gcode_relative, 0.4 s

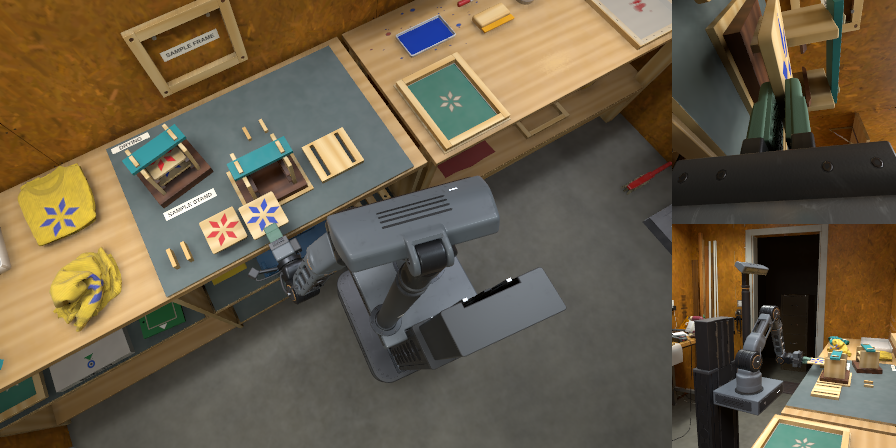R 283 365 86, 99 11 0, 0 0 100, 7. Base. Camera -147 311 1168, 33 -10 -94, -39 -92 -3

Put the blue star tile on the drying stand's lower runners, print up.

G91 G1 X5.5 Y-52.2 Z0.2 A0.0 B0.0 C0.0 S0.3
